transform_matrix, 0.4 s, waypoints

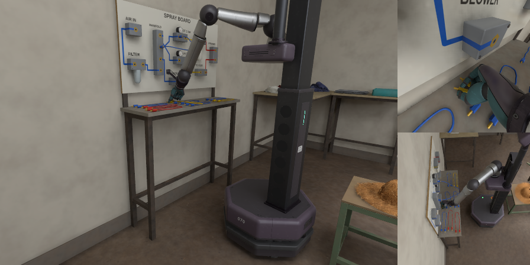R 614 283 795, 41 32 -85, 62 -79 0, 2, tips 17 35 124, 16 58 125, 7 45 67, -10 42 59, -22 41 54. Base. Camera -670 1207 996, 71 -66 -25, -68 -74 2
matrix: 0.672 0.618 0.409 0.614 0.528 -0.787 0.320 0.283 0.519 0.001 -0.855 0.795; gripper: 0.002; thumb: 0.017 0.035 0.124; index: 0.016 0.058 0.125; middle: 0.007 0.045 0.067; ring: -0.010 0.042 0.059; little: -0.022 0.041 0.054
base: 0.000 0.000 0.000

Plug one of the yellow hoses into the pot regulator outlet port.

matrix: 0.835 0.380 0.398 0.617 0.344 -0.925 0.162 0.212 0.429 0.002 -0.903 0.795; gripper: 0.000; thumb: 0.017 0.041 0.122; index: 0.017 0.051 0.123; middle: 0.007 0.044 0.067; ring: -0.010 0.042 0.060; little: -0.021 0.041 0.053
